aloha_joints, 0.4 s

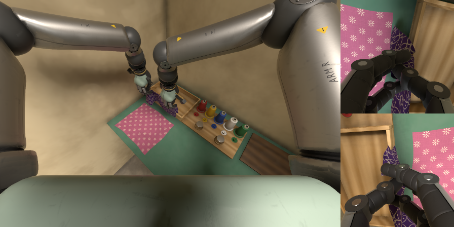R joints 112 5 -115 97 -68 11 42, 518 -5 963, 13 -7 -99, -74 65 -14, 0, tips 0 -2 143, 23 -11 142, 0 12 150, -23 -10 141. L joints 112 22 -123 89 -61 15 -60, 615 140 966, 12 -4 -99, 80 -59 12, 0, tips 0 3 143, 23 8 142, 0 -12 150, -23 10 141. Torso joints 739. Base. Head 0 56. Camera 124 2 1455, 56 0 -83, 0 -100 0
[1.960, 0.389, -2.151, 1.546, -1.064, 0.270, -1.042, 0.00, 0.000, 0.003, 0.143, 0.023, 0.008, 0.142, 0.000, -0.012, 0.150, -0.023, 0.010, 0.141, 1.954, 0.089, -2.016, 1.698, -1.194, 0.199, 0.727, 0.00, 0.000, -0.002, 0.143, 0.023, -0.011, 0.142, 0.000, 0.012, 0.150, -0.023, -0.010, 0.141, 0.739, 0.000, 0.000, 0.000, 0.001, 0.977]

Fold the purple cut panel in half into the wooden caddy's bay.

[1.922, 0.348, -2.179, 1.416, -0.992, 0.266, -1.200, 0.00, 0.000, -0.015, 0.133, 0.023, 0.008, 0.142, 0.000, 0.009, 0.141, -0.023, 0.011, 0.141, 1.931, 0.083, -2.069, 1.665, -1.181, 0.114, 0.706, 0.00, 0.000, 0.014, 0.133, 0.023, -0.011, 0.142, 0.000, -0.009, 0.141, -0.023, -0.011, 0.141, 0.739, 0.000, 0.000, 0.000, 0.001, 0.977]
